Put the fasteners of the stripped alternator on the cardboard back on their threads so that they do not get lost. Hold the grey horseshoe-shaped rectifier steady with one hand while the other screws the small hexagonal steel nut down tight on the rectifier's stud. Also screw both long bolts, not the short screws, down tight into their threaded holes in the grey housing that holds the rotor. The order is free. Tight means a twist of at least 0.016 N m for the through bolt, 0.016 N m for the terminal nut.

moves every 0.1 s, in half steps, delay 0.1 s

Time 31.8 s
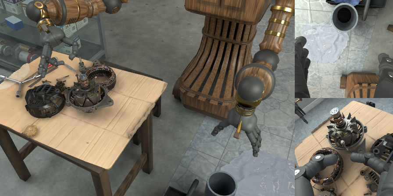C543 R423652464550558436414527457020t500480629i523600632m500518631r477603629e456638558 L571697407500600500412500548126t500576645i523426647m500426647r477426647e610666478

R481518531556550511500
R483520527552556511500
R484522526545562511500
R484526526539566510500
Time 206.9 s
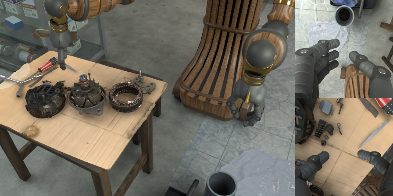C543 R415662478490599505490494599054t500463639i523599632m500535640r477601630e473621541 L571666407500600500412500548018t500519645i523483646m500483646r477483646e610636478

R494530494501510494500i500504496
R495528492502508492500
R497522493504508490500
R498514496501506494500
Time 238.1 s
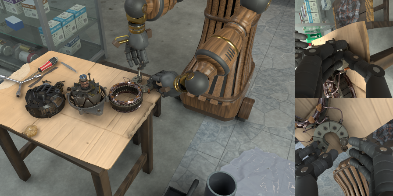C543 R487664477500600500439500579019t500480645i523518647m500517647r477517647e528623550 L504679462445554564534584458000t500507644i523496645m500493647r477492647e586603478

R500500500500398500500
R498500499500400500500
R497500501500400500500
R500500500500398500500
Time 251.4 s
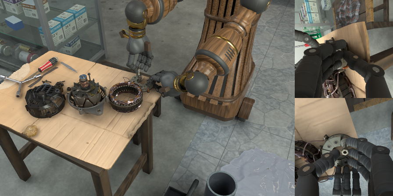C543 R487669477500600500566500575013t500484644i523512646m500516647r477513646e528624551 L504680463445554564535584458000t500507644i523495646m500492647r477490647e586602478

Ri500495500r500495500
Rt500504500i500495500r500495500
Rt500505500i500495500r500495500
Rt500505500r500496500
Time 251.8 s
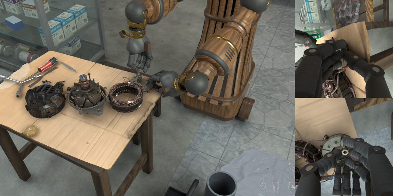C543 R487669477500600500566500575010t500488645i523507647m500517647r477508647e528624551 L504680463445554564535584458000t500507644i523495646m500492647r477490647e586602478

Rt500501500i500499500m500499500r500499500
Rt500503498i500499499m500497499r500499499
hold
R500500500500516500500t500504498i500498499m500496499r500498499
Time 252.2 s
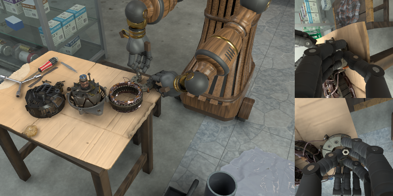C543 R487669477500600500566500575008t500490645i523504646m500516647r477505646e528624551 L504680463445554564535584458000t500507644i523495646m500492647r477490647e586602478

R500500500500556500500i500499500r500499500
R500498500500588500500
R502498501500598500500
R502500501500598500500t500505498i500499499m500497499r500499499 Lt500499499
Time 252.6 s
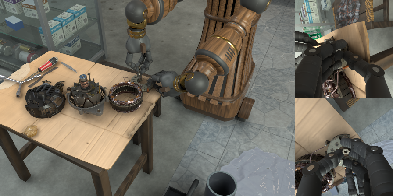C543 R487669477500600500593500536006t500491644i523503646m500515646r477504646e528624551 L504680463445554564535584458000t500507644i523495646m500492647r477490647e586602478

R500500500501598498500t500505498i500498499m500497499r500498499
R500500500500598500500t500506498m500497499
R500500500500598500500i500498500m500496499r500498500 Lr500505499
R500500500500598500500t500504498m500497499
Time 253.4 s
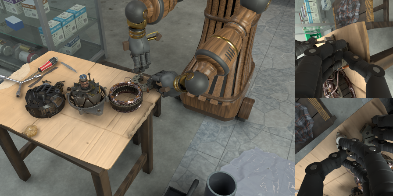C543 R487669476500600500541500409000t500499642i523500645m500511646r477501645e528623551 L504680463445554564535584458000t500507644i523495646m500493647r477491648e586602478

R500500500500598500500t500502499m500497499
R500500500500600500500
R500500500500584500500
R500500500500542500500
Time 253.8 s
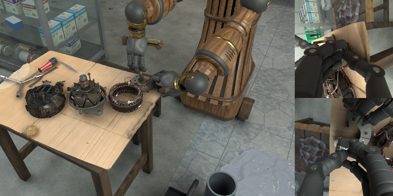C543 R487669476500600501468500405000t500499642i523500645m500512646r477500645e528623551 L504680463445554564535584458000t500507644i523495646m500493647r477491648e586602478

hold
hold
R500500500500500500500t500497502i500503501m500498500r500503501 L500500500500500500500
hold
Ri500502501
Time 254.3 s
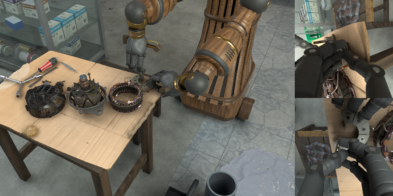C543 R487669476500600501458500409000t500499642i523500645m500513647r477500645e528623550 L504679463445554564534584458000t500507644i523495646m500493647r477491648e586602478

Rr500501500
hold
Rt500499500i500499499m500497498r500499499
R500498500t500503499i500497499m500495498r500498499
R500490500r500498499
R500482500t500501500i500499500r500499500
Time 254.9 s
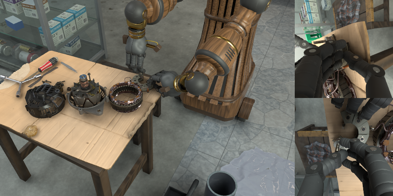C543 R487669476500600501458501409000t500499642i523501645m500513647r477501645e528623550 L504679463445554564534584458000t500507644i523495646m500493647r477491648e586602478

R499474502498500499500t500497501i500502501m500498499r500501501
R500466507496500500500r500502501
R502458520489500498500t500498501
R503456530486500496500t500500501m500498499
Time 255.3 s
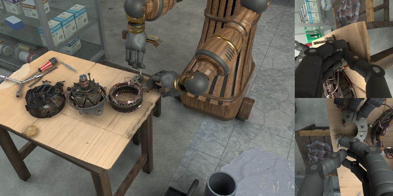C543 R487664477500600499458499409000t500497643i523501646m500512647r477501646e528623551 L504679463445554564534584458000t500507644i523495646m500493647r477491647e586602478

R503462530489500495500t500503499i500499499m500496499r500498499
R504474521493500496500t500505498i500498499m500495499r500497499
Rt500504498m500496499r500498499
Rt500499500i500501500m500499499r500501500
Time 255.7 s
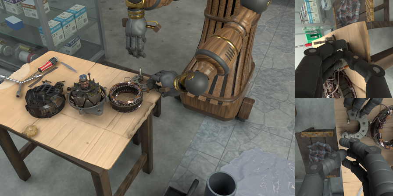C543 R488655483503599490458492410000t500497643i523501645m500512647r477501645e527625559 L504679463445554564534584458000t500507644i523495646m500493647r477492647e586602478

R500500500500500500500i500502501r500502501
Rm500498499
Rt500501500
Rt500500501i500503501m500499500r500503501
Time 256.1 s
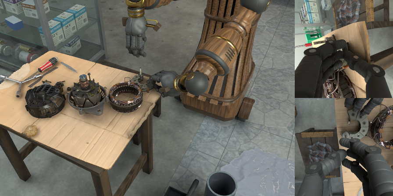C543 R488655483503599490458492410000t500496643i523502646m500512646r477502646e527625559 L504679463445554564534584458000t500507644i523495646m500493647r477492647e586602478

Rt500488505i500516506m500512504r500516506
Rt500462509i500550507m500534506r500550507
Rt500445505i500582492m500543503r500582492
Rt500442497i500578479m500541498r500578480
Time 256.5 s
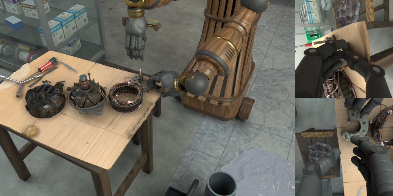C543 R488655483503599490458492410039t500476651i523534654m500533652r477534654e527625559 L504679463445554564534584458000t500507644i523495646m500493647r477492647e586602478

Rt500460494i500551477m500532494r500551477
Rt500477494m500521495r500523485
Rt500488496i500510492m500511497r500508493
Rt500492497r500506494
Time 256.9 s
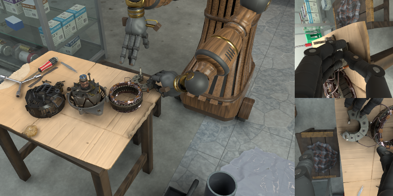C543 R488655483503599490458492410124t500430647i523600632m500572647r477598633e527625559 L504679463445554564534584458000t500507644i523495646m500493647r477492647e586602478

R500500500501514498500t500502498m500494499r500504496
R502500501503548495500t500510499m500488500
R502500504504576493500t500510499m500489499r500504496
R504500505505586491500t500510499m500490499
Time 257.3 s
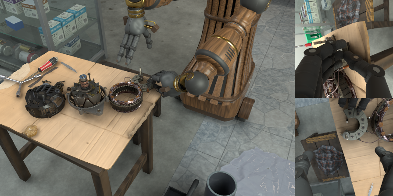C543 R488655483503600491437495423113t500433646i523602630m500564647r477598633e527625559 L504679463445554564534584458000t500507644i523495646m500493647r477492647e586602478

R504500505505586491500t500508500m500496500
R504500505505586491500t500501500m500498500
R504500505505586491500t500500501i500499501m500492501r500503497
R504500505504586493500t500500499i500500499m500498500r500505496
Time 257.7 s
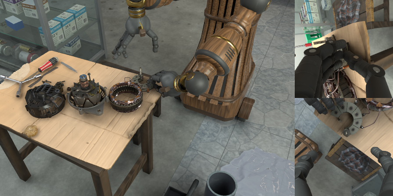C543 R489655484504600492402503479101t500439646i523602629m500558647r477598633e527625559 L504679463445554564534584458000t500507644i523495646m500493647r477492647e586602478

R502500504506586494500t500503499
R503500502507586493500t500503500i500500499m500496500r500504496
R505500503507586493500t500502500m500501500r500503497
R504500505506586494500i500502498r500503497
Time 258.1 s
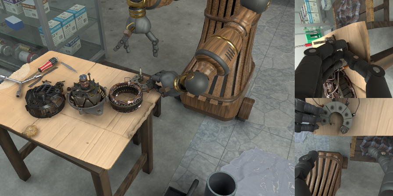C543 R490656485505600494410507544094t500441645i523598633m500553647r477600632e528625559 L504679463445554564534584458000t500507644i523495646m500493647r477492647e586602478

R504502505506586494500i500502498r500503498
R504512505506586494500i500505496
R504520505508588495500r500502498
R504522505508588495500i500506494
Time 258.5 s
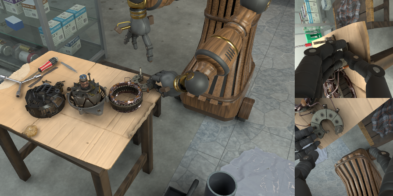C543 R491657486506600495457507590096t500442645i523598633m500555647r477601630e528625559 L504679463445554564534584458000t500507644i523495646m500493647r477492647e586602478

R507528504507572497500i500503497r500501499
R514540508504538498500i500503497
R522548514
R524550515
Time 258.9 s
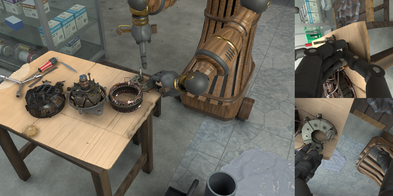C543 R493665488506600497499503600095t500442645i523600632m500556647r477602629e531626561 L504679463445554564534584458000t500507644i523495646m500493647r477492647e586602478

R520542513
R512522507
hold
hold
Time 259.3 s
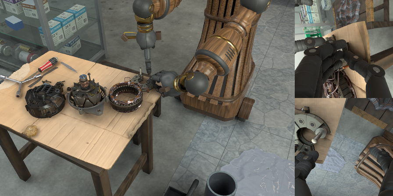C543 R497672490506600497498503600095t500442645i523601631m500556647r477602629e536626565 L504679463445554564534584458000t500507644i523495646m500493647r477492647e586602478

R500508500
R500520500
R500530500
R500534500
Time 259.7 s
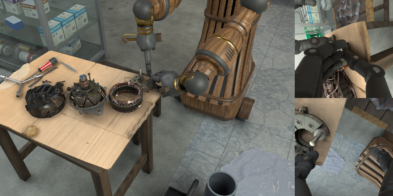C543 R497675490506600497498504600095t500442645i523601631m500556647r477602629e536626566 L504679463445554564534584458000t500507644i523495646m500493647r477492647e586602478

R498528499
R497520498
R494512494
R494504491
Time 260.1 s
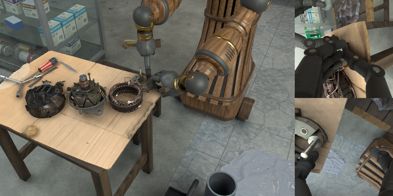C543 R497681489506600497498503600095t500442645i523601631m500556647r477602629e535626566 L504679463445554564534584458000t500507644i523495646m500493647r477492647e586602478

R495498492
R495498492
R495500492
R494498494
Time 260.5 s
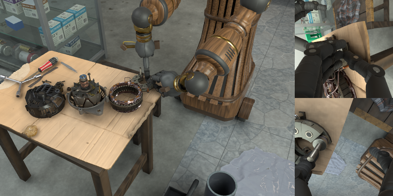C543 R495681488506600497498503600095t500442645i523601631m500556647r477602629e533626565 L504679463445554564534584458000t500507644i523495646m500493647r477492647e586602478

R496492495
R497486498
R498482499
R498484499
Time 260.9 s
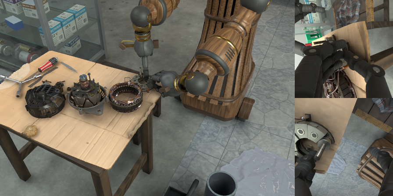C543 R494679487506600497498504600095t500442645i523601631m500556647r477602629e532626564 L504679463445554564534584458000t500507644i523495646m500493647r477492647e586602478

R500492500
hold
hold
hold
R497500493
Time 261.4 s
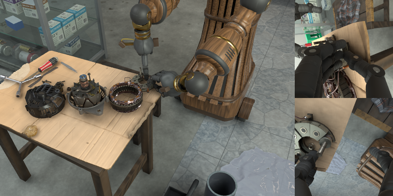C543 R494678487506600497498504600095t500442645i523601631m500556647r477602629e532626563 L504679463445554564534584458000t500507644i523495646m500493647r477492647e586602478

R494502487
R493504484
R493506484
R496510491
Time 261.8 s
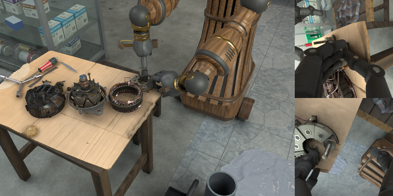C543 R493678484506600497498503600095t500442645i523601631m500556647r477602629e531626561 L504679463445554564534584458000t500507644i523495646m500493647r477492647e586602478

R498514496
R500512500
R500510500
hold
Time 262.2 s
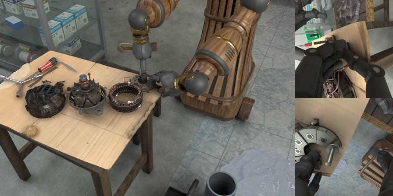C543 R493681483506600497498503600095t500443645i523601631m500556647r477602629e530626560 L504679463445554564534584458000t500507644i523495646m500493647r477492647e586602478

hold
R501504503
R500504507
R502502513
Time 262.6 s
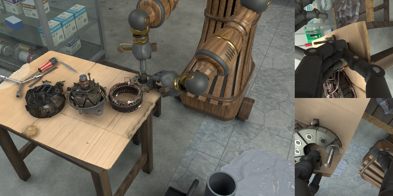C543 R493681483506600496498504600095t500443645i523601631m500556647r477602629e530626561 L504679463445554564534584458000t500507644i523495646m500493647r477492647e586602478

R502502515
R502502515t500501500
R504502517
R504502517
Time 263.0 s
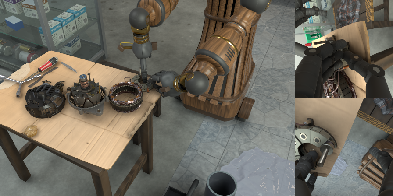C543 R493681486506600496498504600097t500441645i523601631m500556647r477602629e531626563 L504679463445554564534584458000t500507644i523495646m500493647r477492647e586602478

R504502517t500502500
R504500517t500502500
R502494513t500501500
R500484507
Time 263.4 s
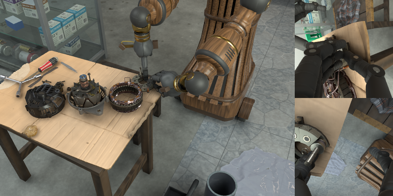C543 R494681489506600496498504600096t500442645i523601631m500556647r477602629e532626566 L504679463445554564534584458000t500507644i523495646m500493647r477492647e586602478

R501476503
R502476501
R500480500
R500488500
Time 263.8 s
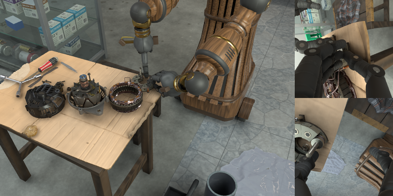C543 R494677490506600496498504600095t500442645i523601631m500556647r477602629e532626567 L504679463445554564534584458000t500507644i523495646m500493647r477492647e586602478

hold
hold
R501500491500508500500
R502500482499516497500
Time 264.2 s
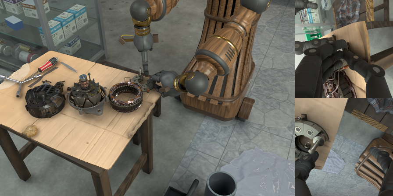C543 R494675490506600497498504600095t500442645i523601631m500556647r477602629e532626567 L504679463445554564534584458000t500507644i523495646m500493647r477492647e586602478

R501500475499524494500
R503500472500528493500
R502504473500524493500
R500508477500520496500
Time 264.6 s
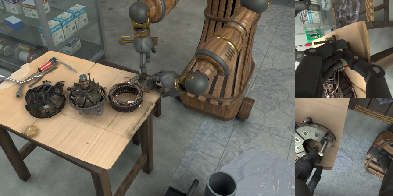C543 R495676485509599495515504599095t500442645i523601631m500556647r477602629e531626563 L504679463445554564534584458000t500507644i523495646m500493647r477492647e586602478

R499514486
R500518493
R499518497
R498514499t500499500
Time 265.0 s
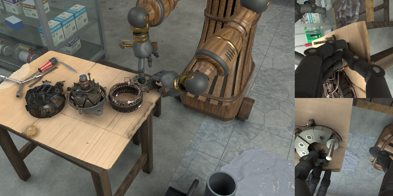C543 R495679482511599495524503597095t500443645i523601631m500556647r477602629e530626560 L504679463445554564534584458000t500507644i523495646m500493647r477492647e586602478

R500510500
R501508498t500498500
hold
hold
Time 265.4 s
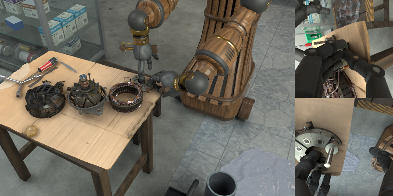C543 R495681482510599494524503597094t500444645i523601631m500556647r477602629e530626560 L504679463445554564534584458000t500507644i523495646m500493647r477492647e586602478

R500500500500500500500t500497500
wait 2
R502502501
R503502502
R504502505
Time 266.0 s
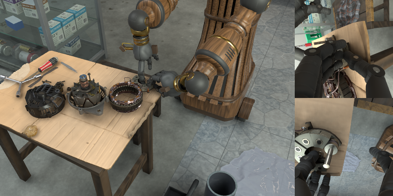C543 R495681482510599494524504597095t500442645i523601631m500556647r477602629e530626561 L504679463445554564534584458000t500507644i523495646m500493647r477492647e586602478

R505502508
R505502510
R505502510
R504502509t500501500
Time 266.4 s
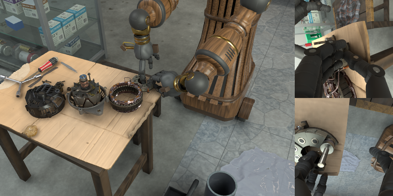C543 R496681483510599494524504597098t500440645i523601631m500556647r477602629e531626562 L504679463445554564534584458000t500507644i523495646m500493647r477492647e586602478

R503502507t500502500
Rt500503500
Rt500503500
Rt500504501
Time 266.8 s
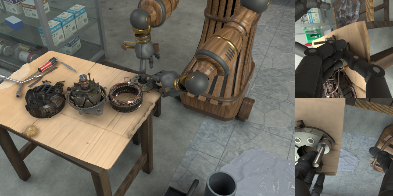C543 R496682484510599494524504597098t500440644i523601631m500556647r477602629e531626563 L504679463445554564534584458000t500507644i523495646m500493647r477492647e586602478

hold
R501500503t500504501
R500500504t500504501
R500502507t500504501
R503502511t500504500
R503500514t500504500
